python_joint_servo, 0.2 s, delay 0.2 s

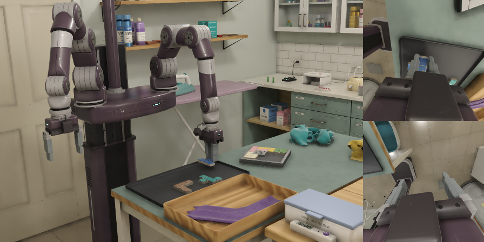R joints 43 19 25 104 0 32 -43, 323 -434 196, 0 0 -100, 0 -100 0, 94. L joints -3 33 43 96 -2 6 93, 382 171 41, 1 0 -100, 100 -2 1, 24. Torso joints 829. Base. Camera 1657 -1014 656, -75 61 -25, 64 77 -4
right.servo_j([0.752, 0.328, 0.442, 1.821, 0.000, 0.552, -0.752])
right.gripper.move(0.094)
left.servo_j([-0.054, 0.578, 0.756, 1.683, -0.030, 0.112, 1.632])
left.gripper.move(0.024)
torso.move(0.829)
base.move(0.000, 0.000, 0.000)

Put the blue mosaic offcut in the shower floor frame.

right.servo_j([0.751, 0.328, 0.441, 1.820, 0.000, 0.553, -0.751])
left.servo_j([0.047, 0.545, 0.691, 1.677, 0.016, 0.223, 1.132])
left.gripper.move(0.000)
